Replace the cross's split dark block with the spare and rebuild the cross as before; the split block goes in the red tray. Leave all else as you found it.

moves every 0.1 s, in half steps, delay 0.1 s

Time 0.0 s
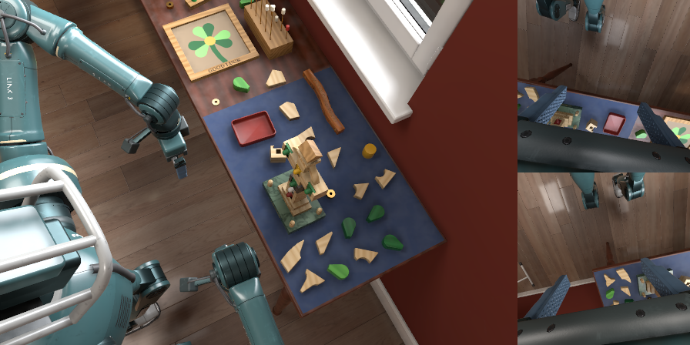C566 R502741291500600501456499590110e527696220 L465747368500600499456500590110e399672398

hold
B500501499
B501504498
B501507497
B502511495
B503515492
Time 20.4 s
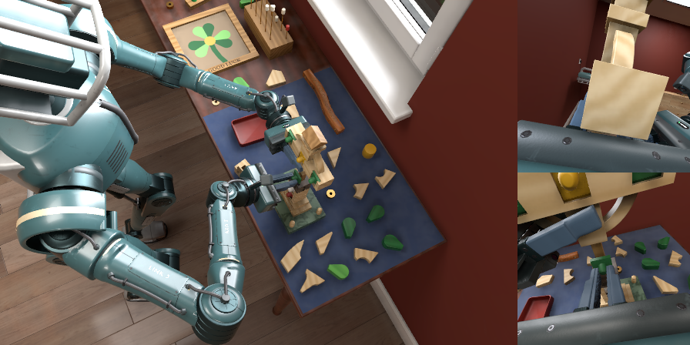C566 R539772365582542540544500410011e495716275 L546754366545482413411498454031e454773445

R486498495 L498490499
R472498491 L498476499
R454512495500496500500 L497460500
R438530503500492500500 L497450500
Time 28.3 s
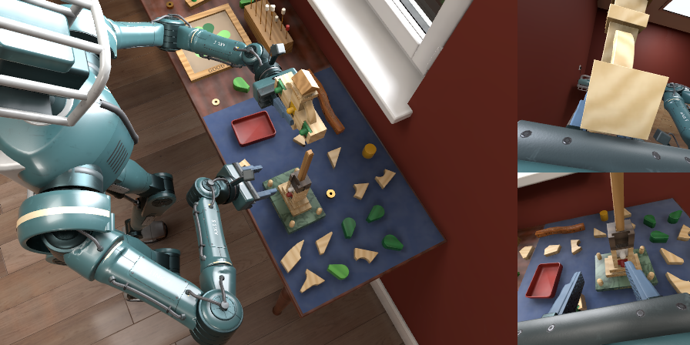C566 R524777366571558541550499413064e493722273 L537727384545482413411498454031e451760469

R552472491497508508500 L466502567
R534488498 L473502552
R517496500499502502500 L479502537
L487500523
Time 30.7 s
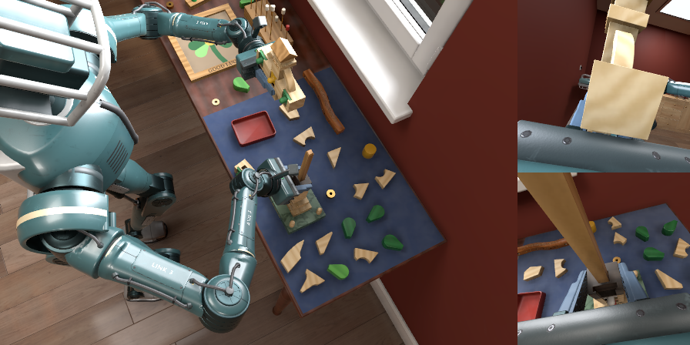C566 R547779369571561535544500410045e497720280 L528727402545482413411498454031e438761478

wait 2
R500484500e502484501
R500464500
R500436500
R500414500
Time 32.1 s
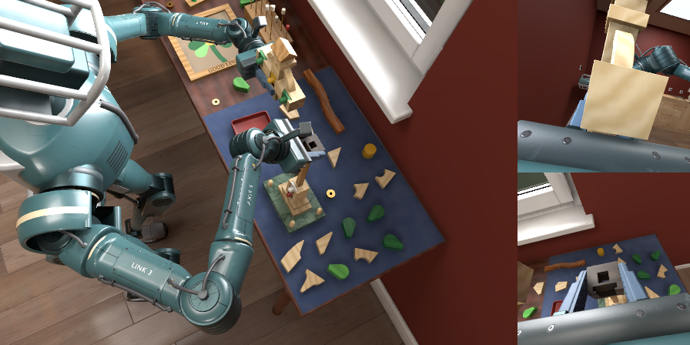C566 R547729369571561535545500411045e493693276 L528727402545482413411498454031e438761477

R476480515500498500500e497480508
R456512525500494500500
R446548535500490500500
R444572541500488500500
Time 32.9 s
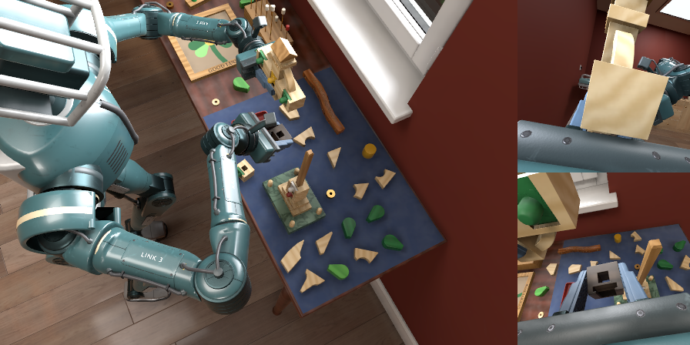C566 R528746383566561543555499417045e497697285 L528727402545482413411498454031e438761478

R446590545500488500500
R447590543500486503500
R447590543500486503500
R447588543500488500500
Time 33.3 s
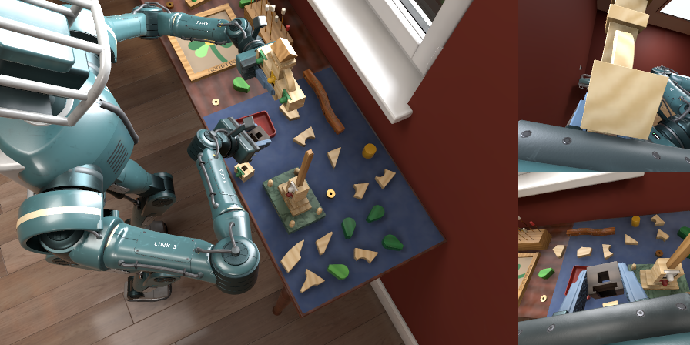C566 R517766393561562550563500422045e502710295 L528727402545482413411498454031e438761478

R447588543500488500500
R447590543500488500500e495562559
R451584541500490500500e492560554
R455576536500490500500
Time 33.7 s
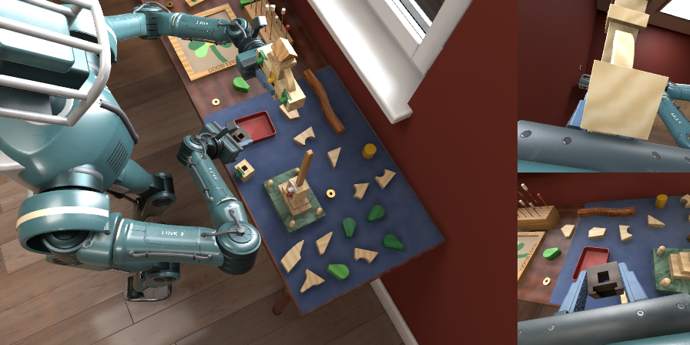C566 R505786403557561555569500428045e503724307 L528727402545482413411498454031e438761478

R468556526500492500500
R480536517500494500500
R490516507
hold
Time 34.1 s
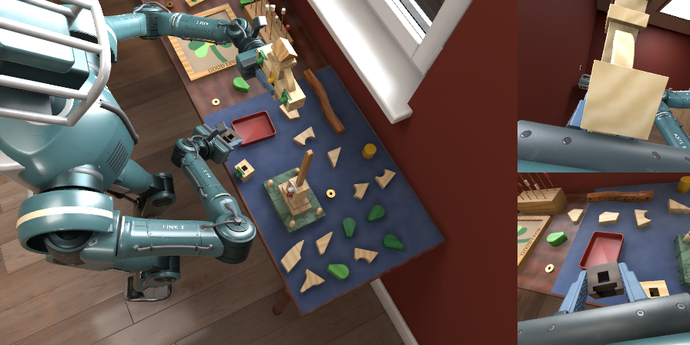C566 R499797409554562557573500432045e500734315 L528727402545482413411498454031e438761478

hold
R500500500
R502500501
R508500509
R519502522
R534504541
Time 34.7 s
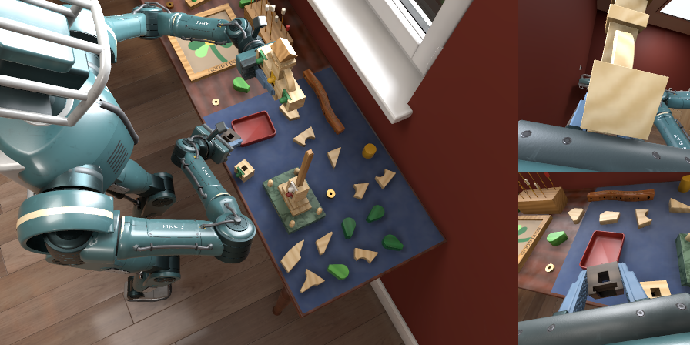C566 R500797409554562557573500432045e500735315 L528727402545482413411498454031e438761478

R547506553
R556508562
R556510562
R544520551
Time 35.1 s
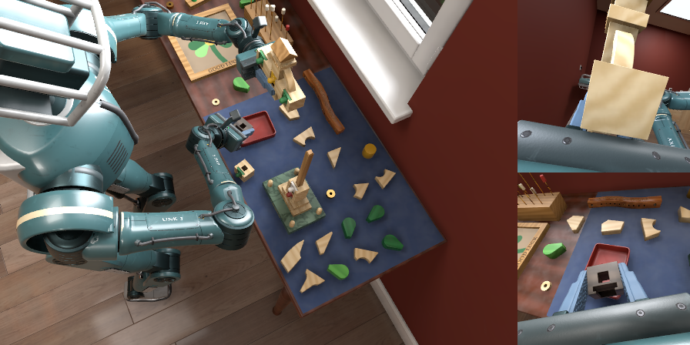C566 R508799419554562557573500432045e499734323 L528727402545482413411498454031e438761478

R529532532
R514544515
R504546505
R499540502
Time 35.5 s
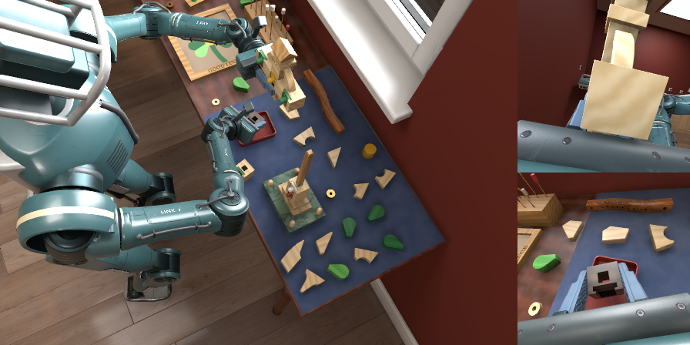C566 R517805428554562557573500432045e497738330 L528727402545482413411498454031e438761478

R500528500
R501520498
R498514499
hold
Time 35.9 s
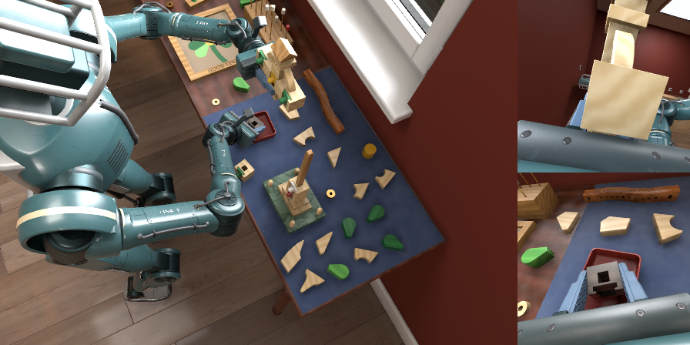C566 R517812428554562557573500432045e494743331 L528727402545482413411498454031e438761478

R498506499499500502511
hold
hold
R499498502
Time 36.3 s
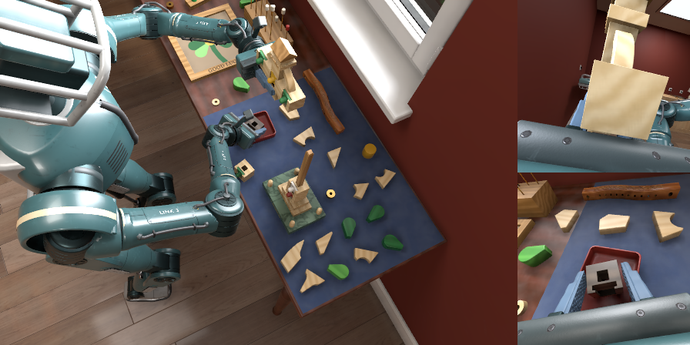C566 R517813428554562557573500432056e494743331 L528727402545482413411498454031e438761478

hold
hold
hold
R500484500
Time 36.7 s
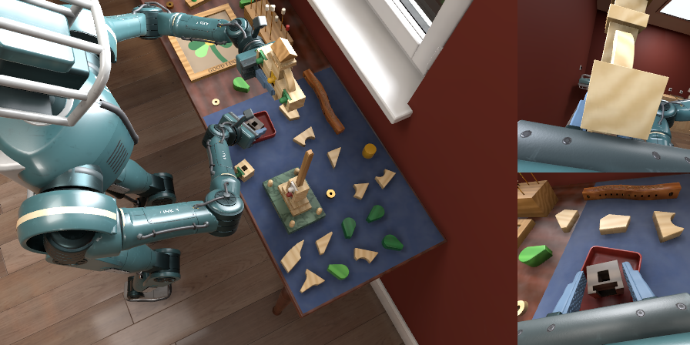C566 R517813428554562557573500432056e494743331 L528727402545482413411498454031e438761478

R500466497500500500508
R497450490
R494442481500502500500
R484454458500504500500
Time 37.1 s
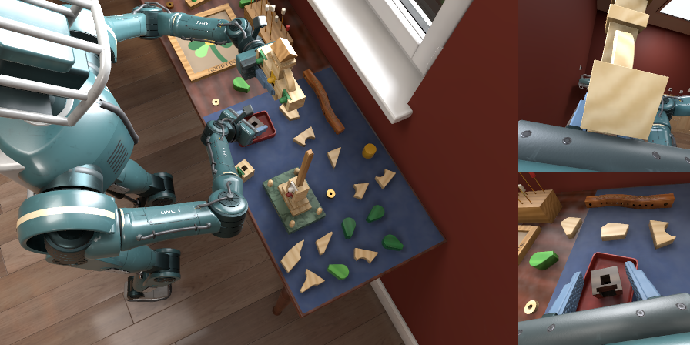C566 R516805427554562557573500432064e496739329 L528727402545482413411498454031e438761478

R475474433500506500500
R468492413500506500500
R462502401500506500500
R460506394500508500500e504504422
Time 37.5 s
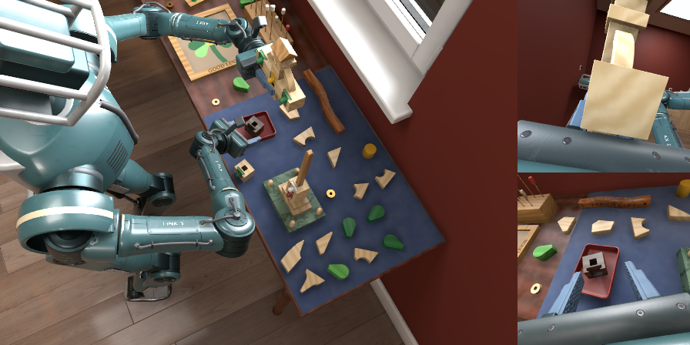C566 R510800411556562555570500429064e500735318 L528727402545482413411498454031e438761478

R462508398500508500500e498504426
R467512407500508500500
R475516421500506500500
R489522444499504502500
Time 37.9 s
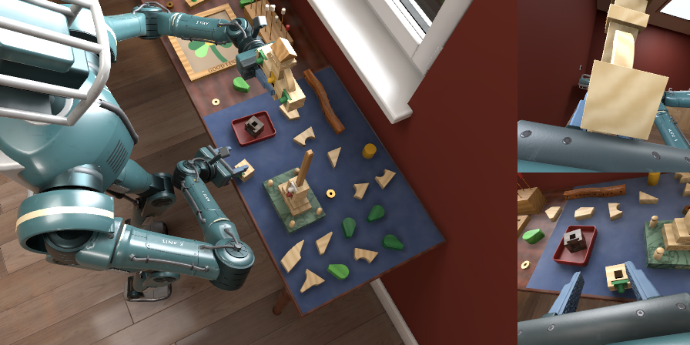C566 R502802390559562552566500425064e499736302 L528727402545482413411498454031e438761477

R503524470500504500500
R504516488
hold
R500500500
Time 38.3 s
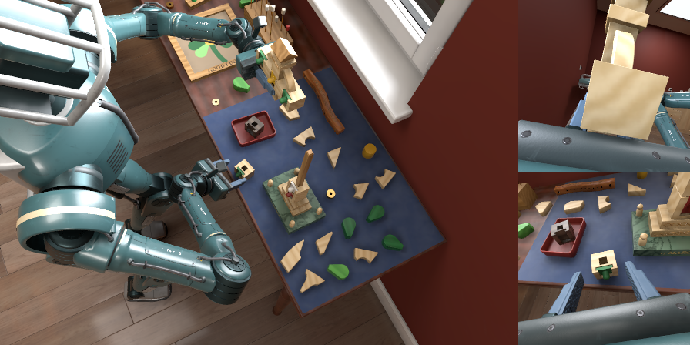C566 R502805384560562551564500424064e498739295 L528727402545482413411498454031e438761477

hold
R502502501
R508510509
R518518516
R529530525
R536538532
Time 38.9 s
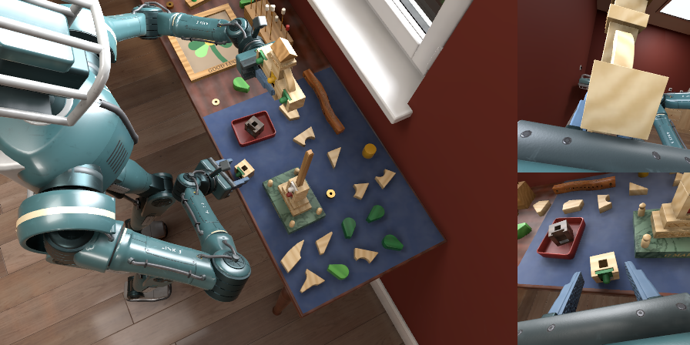C566 R505808387560562551564500424064e497740297 L528727402545482413411498454031e438761477

R529532527
R521522519
R511512508
hold
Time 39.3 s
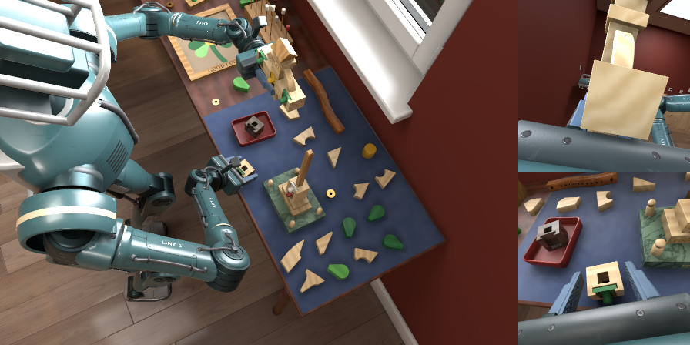C566 R511815392560562551564500423064e497743302 L528727402545482413411498454031e438761477

hold
R498500499501500498471
R500500500
hold
hold
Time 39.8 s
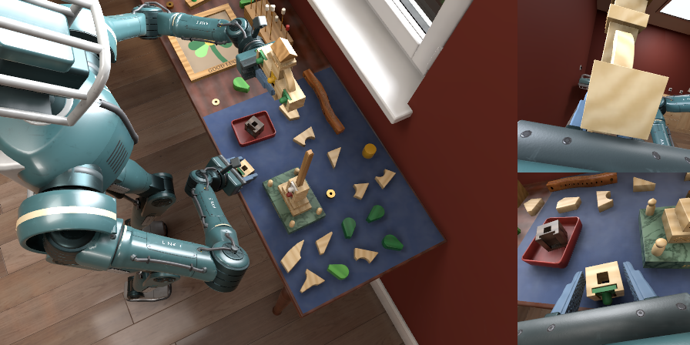C566 R511815392561561551564500423054e497743302 L528727402545482413411498454031e438761477

hold
hold
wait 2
R500484500
R500468500
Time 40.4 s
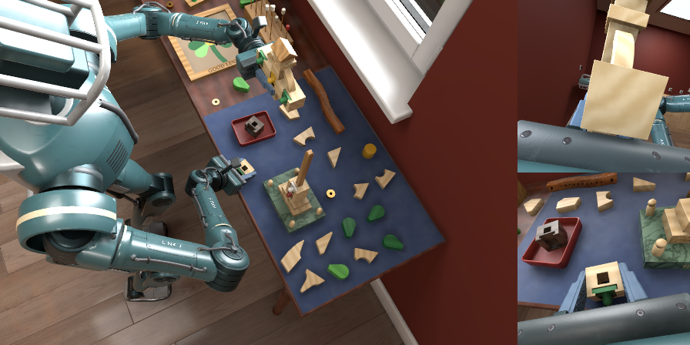C566 R511815392561561551564500423045e497743302 L528727402545482413411498454031e438761477

R504444495500504500500
R508424489500506500500e517448488
R514414478500506500500
R521408469500506500500
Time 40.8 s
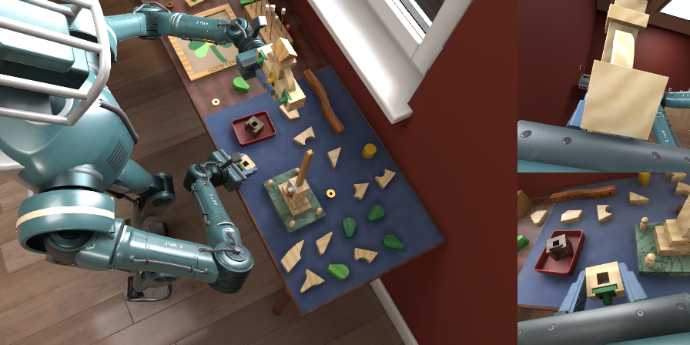C566 R512803391562561550563500422045e499736300 L528727402545482413411498454031e438761477

R525406464500508500500
R526408462500508500500
R529408462500508500500
R529410462500508500500
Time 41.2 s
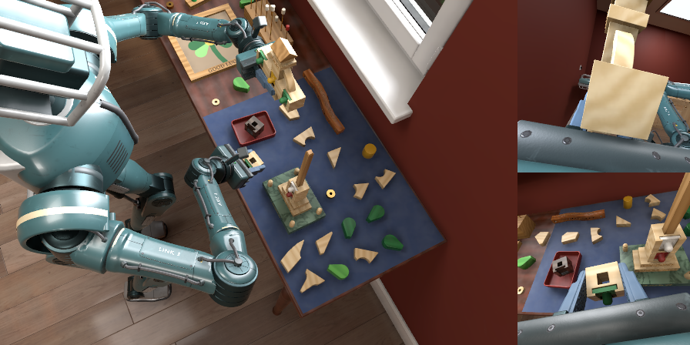C566 R517783383564561546558500419045e501721290 L528727402545482413411498454031e438761477

R529410459500508500500
R529408459500508500500
R529408459500508500500
R530408460500508500500
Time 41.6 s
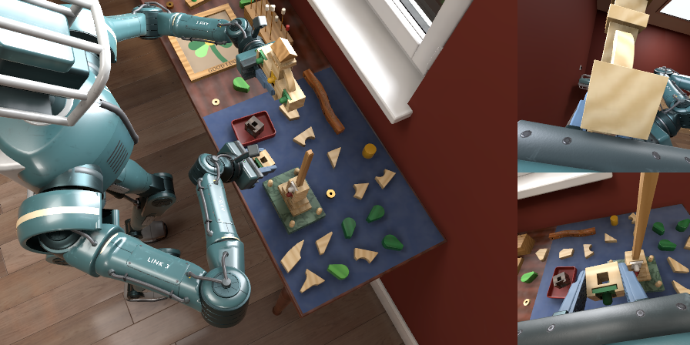C566 R523763374567561543554500416045e497706280 L528727402545482413411498454031e438761477

R530408460500508500500
R532410461500508500500
R534418465500508500500
R535428474500508500500e476464482
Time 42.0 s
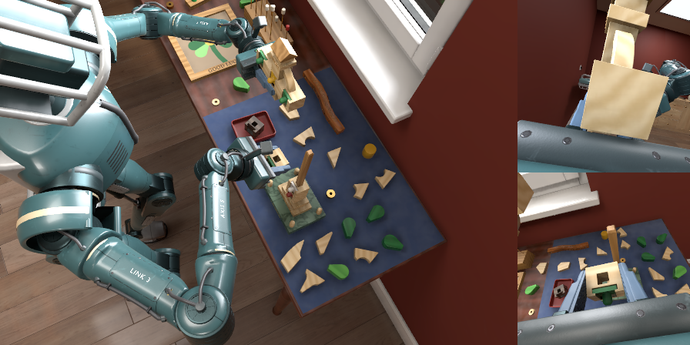C566 R528745366569561539549500413045e490694270 L528727402545482413411498454031e438761477

R529450485e485472494
R520470493500504497500
R512486497
hold
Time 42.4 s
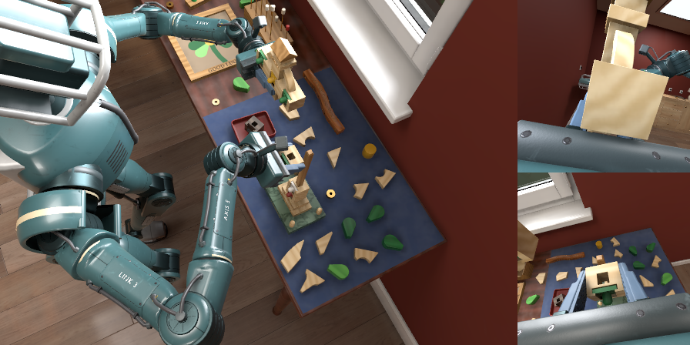C566 R535731361571561536545500411045e486688267 L528727402545482413411498454031e438761477

hold
hold
R510502507
R524502518
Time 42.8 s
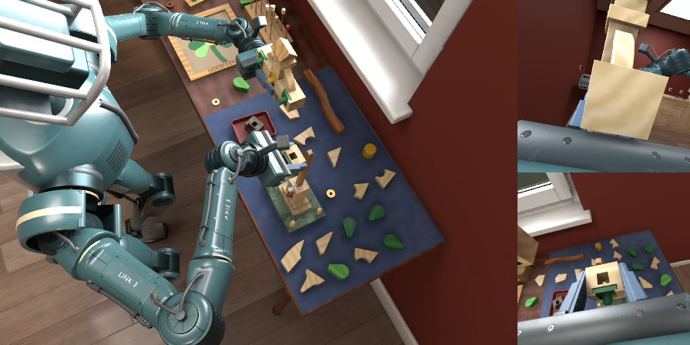C566 R536730361571560535544500410045e486688267 L528727402545482413411498454031e438761477

R537502531
R545500537502500501500
R540500530
R527500521
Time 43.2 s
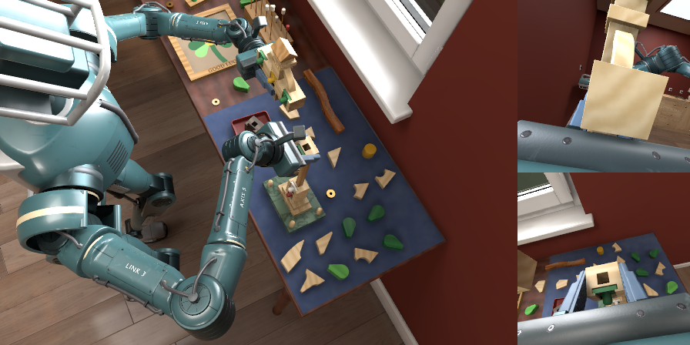C566 R545730368571561536544501410045e490688274 L528727402545482413411498454031e438761477

R514504511
R505508504
R500512500
R498514499
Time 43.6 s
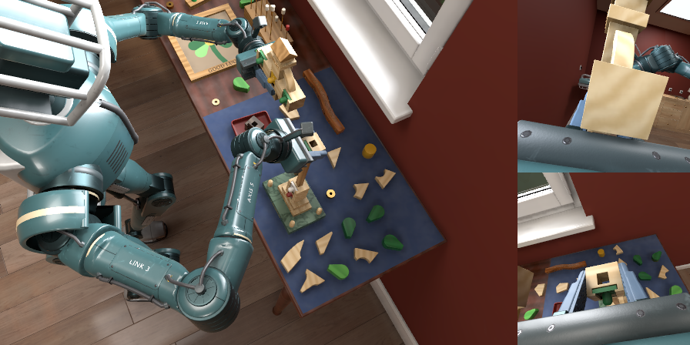C566 R548732370571561536544501410045e492689277 L528727402545482413411498454031e438761477

R498514499
R498510499
R500506500
hold
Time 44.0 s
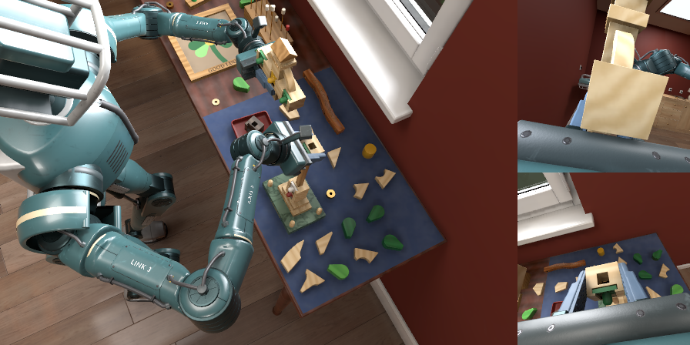C566 R547734369571561536544501410045e492691277 L528727402545482413411498454031e438761477

hold
hold
R498512499
R498530499
R500556500
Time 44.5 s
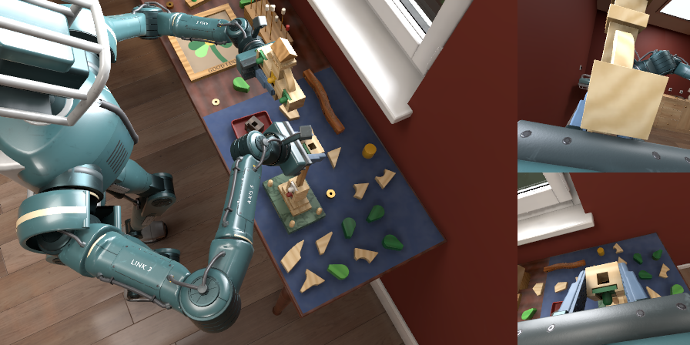C566 R547736369571561536544501410045e493691277 L528727402545482413411498454031e438761477

R500574500
R499586502
R499590502e513544510
R500590500
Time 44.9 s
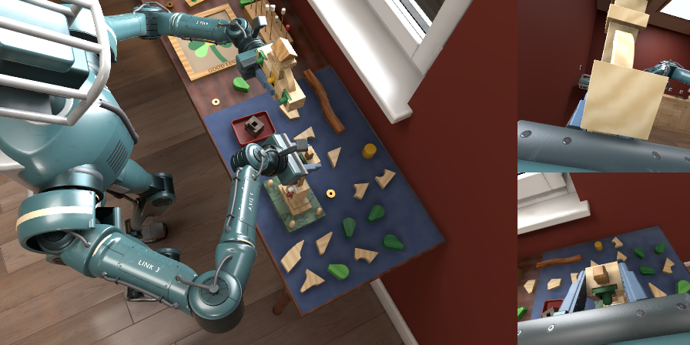C566 R547751369571561536544501410045e495700278 L528727402545482413411498454031e438761477

R500588500
R500584500
R500576500
R500558500
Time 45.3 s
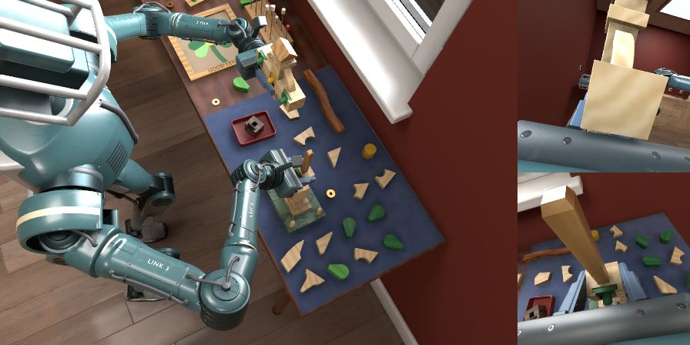C566 R548770370571561536544501410045e498711280 L528727402545482413411498454031e438761478

R500538500
R500524500
R500514500
R500508500
